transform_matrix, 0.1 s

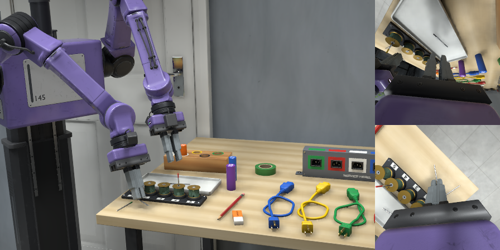R 589 4 815, 44 -2 -90, -5 -100 0, 2. L 522 164 864, 45 -9 -89, 21 98 0, 13. Camera 1689 -614 1298, -79 56 -24, 59 81 -4
right matrix: 0.897 -0.048 0.439 0.589 -0.043 -0.999 -0.022 0.004 0.439 0.001 -0.898 0.815; gripper: 0.002
left matrix: -0.870 0.211 0.446 0.522 0.189 0.978 -0.093 0.164 -0.456 0.003 -0.890 0.864; gripper: 0.013

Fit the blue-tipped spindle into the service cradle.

right matrix: 0.898 -0.048 0.438 0.590 -0.043 -0.999 -0.021 0.004 0.439 0.000 -0.899 0.821; gripper: 0.005
left matrix: -0.870 0.210 0.446 0.522 0.189 0.978 -0.093 0.164 -0.456 0.003 -0.890 0.864
